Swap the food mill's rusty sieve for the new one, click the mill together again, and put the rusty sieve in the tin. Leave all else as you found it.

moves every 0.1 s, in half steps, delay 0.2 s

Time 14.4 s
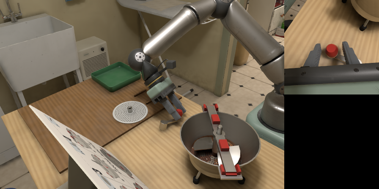C535 R524627394556567452457474413046e565558464

R502442480505528495500
R509448469505534495500
R514450464505534495500
R517456461506534493500
R517458459506536493500
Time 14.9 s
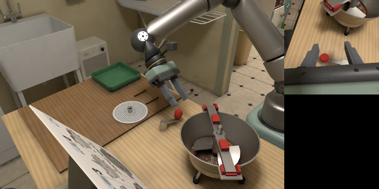C535 R523610390547567443437479425055e574548460

R519462457506536493500
R522464456506534493500
R522466456507534495500e567454445
R522468454507534495500e573454434
R525472452505534495500e573458428
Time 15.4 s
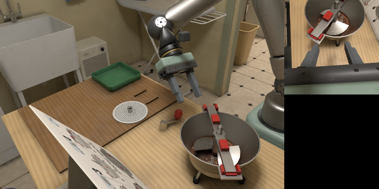C535 R528599378530569434415488449055e589535451

R522474454503534495500e575462418
R521480461503528495500e568472410
R517486469505522495500e561482395
R516488471505520495500
R520490465503524495500e567506332
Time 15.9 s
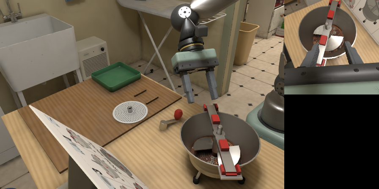C535 R534593366513571431403494476055e609524429

R522490456505530495500e573520342
R524494456505528497500e567526386
R522506464503522497500
R513510478500512498500
R506506491500504498500
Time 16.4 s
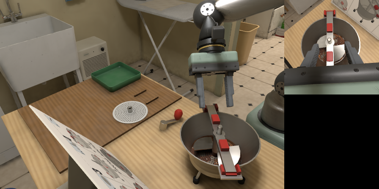C535 R540591356499574433400499500055e627527390

hold
hold
R500502498
R500518492
R499538485
